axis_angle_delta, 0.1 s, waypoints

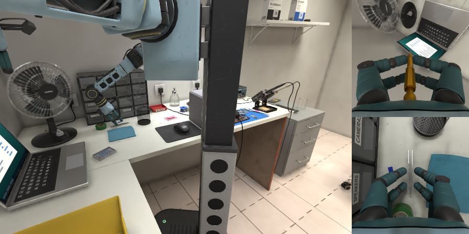R 439 -346 784, -38 -29 -88, -61 79 0, 14, tips 19 -15 131, 19 15 131, -19 15 131, -19 -15 131. L 460 199 1170, 55 -42 -72, -57 44 -69, 4, tips 19 10 109, 19 -11 109, -19 -6 107, -19 6 107. Base. Camera -31 593 1214, 11 -92 -39, -99 -11 -2

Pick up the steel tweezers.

right position: 0.1 0.0 -0.8; rotation: -0.18 -0.95 0.27 0.3; gripper: 1.3; thumb: 0.0 0.0 0.0; index: 0.0 0.0 0.0; middle: 0.0 0.0 0.0; ring: 0.0 0.0 0.0
left position: -0.1 0.0 0.0; gripper: 0.0; thumb: 0.0 -0.6 -0.4; index: 0.1 0.9 -0.7; middle: 0.0 0.5 -0.4; ring: 0.0 -0.5 -0.3
base: 0.0 0.0 0.1
